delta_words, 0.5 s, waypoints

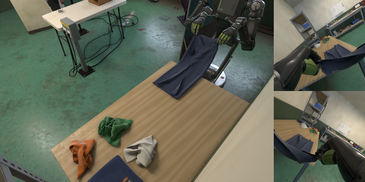R 485 809 1347, -24 87 -43, -64 -48 -60, 0, tips 13 46 123, 21 54 127, 3 46 123, -12 47 121, -28 49 109. L 631 806 1195, -44 87 -22, 64 48 59, 0, tips 17 -47 121, 21 -58 125, 4 -55 125, -13 -52 122, -28 -54 109. Base. Camera 1849, -3 76 65, 100 5 0

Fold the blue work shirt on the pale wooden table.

R left 1 down 1 near 1 tipaway 0t506530483i498476489m502494497l500500500 L left 1 down 1 near 1 tipaway 0t502479488i499517493m501510495l500500500 B499500500
